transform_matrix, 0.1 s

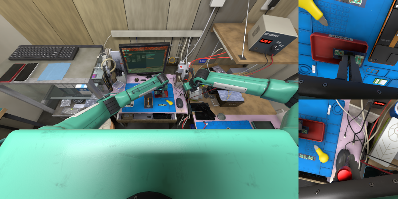R 559 -277 138, 24 10 -97, 37 -93 0, 6. L 610 -85 42, 19 1 -98, -4 100 1, 4. Base. Head 0 60. Camera 122 -3 765, 49 0 -87, 0 -100 0
right matrix: 0.898 0.370 0.239 0.559 0.357 -0.929 0.097 -0.277 0.258 -0.001 -0.966 0.138; gripper: 0.006
left matrix: -0.981 -0.037 0.189 0.610 -0.035 0.999 0.015 -0.085 -0.190 0.008 -0.982 0.042; gripper: 0.004
base: 0.000 0.000 0.000
head: -0.001 1.049

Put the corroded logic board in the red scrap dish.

right matrix: 0.898 0.369 0.239 0.560 0.357 -0.929 0.097 -0.277 0.258 -0.001 -0.966 0.138; gripper: 0.000
left matrix: -0.982 -0.028 0.189 0.611 -0.026 1.000 0.014 -0.088 -0.189 0.009 -0.982 0.038; gripper: 0.009
